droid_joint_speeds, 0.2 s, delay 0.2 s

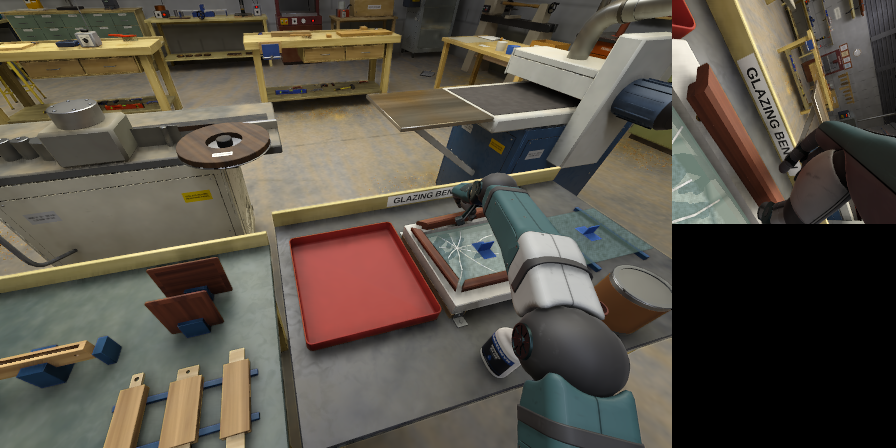R joints -45 55 44 31 -37, 638 567 103, 46 -5 -89, 28 96 9, 25, tips 15 19 124, 15 75 126, 7 43 74. Torso joints 485. Base. Head 59 43. Camera -17 245 622, 38 62 -68, 85 -52 0

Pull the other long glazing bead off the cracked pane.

[0.15, -0.62, 1.02, -0.16, -0.22, 0.74, 0.000, 0.000, 0.000, 0.000, 0.000, 0.000, 0.000, 0.000, 0.000, 0.000, 0.000, 0.000, 0.00, 0.00, 0.00]
